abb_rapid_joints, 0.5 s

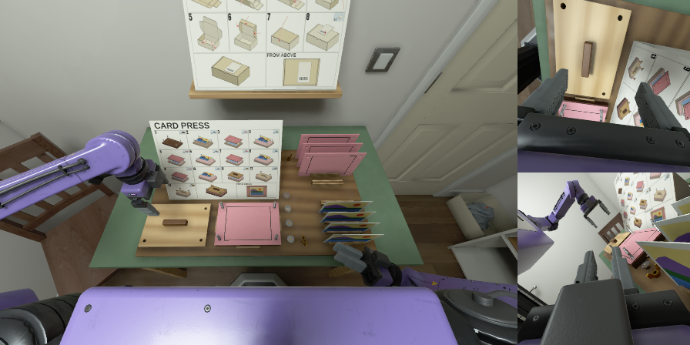R joints 32 92 72 119 50 -83 -120, 227 -223 133, 38 90 18, 80 -22 -56, 24. L joints 101 83 72 132 -62 -102 -10, 375 299 176, 0 0 -100, 100 0 0, 94. Torso joints 821. Base. Head 0 57. Camera 120 0 703, 54 0 -84, 0 -100 0
T_ROB_R: MoveAbsJ [31.7,92.2,72.1,119.2,49.5,-83.5,-119.7], vmax, fine, tool0;
T_ROB_R: g_MoveTo 24.0;
T_ROB_L: MoveAbsJ [101.2,83.0,72.4,131.9,-61.7,-101.7,-9.8], vmax, fine, tool0;
T_ROB_L: g_MoveTo 94.0;
Set_torso [821.0];
Set_base [0.0,0.0,0.0];
Set_head [0.1,57.3];

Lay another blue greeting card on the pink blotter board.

T_ROB_R: MoveAbsJ [33.1,103.3,85.1,101.0,30.8,-98.4,-107.2], vmax, fine, tool0;
T_ROB_L: MoveAbsJ [101.6,83.0,72.7,131.9,-60.8,-102.4,-9.5], vmax, fine, tool0;
Set_torso [817.1];
Set_base [-0.1,0.0,0.0];
